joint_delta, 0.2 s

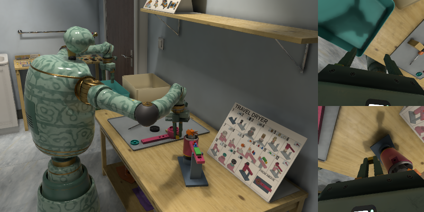R joints 86 79 -77 111 121 -117 34, 425 -446 131, -2 -13 -99, 60 -79 9, 15. L joints 107 64 -86 116 139 -122 105, 439 300 210, 0 0 -100, 19 -98 0, 80. Torso joints 273. Base. Camera -424 -1387 792, 57 73 -38, 80 -60 3

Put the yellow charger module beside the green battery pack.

R500500500499500500499494 L500500500501500501501500 B500500501
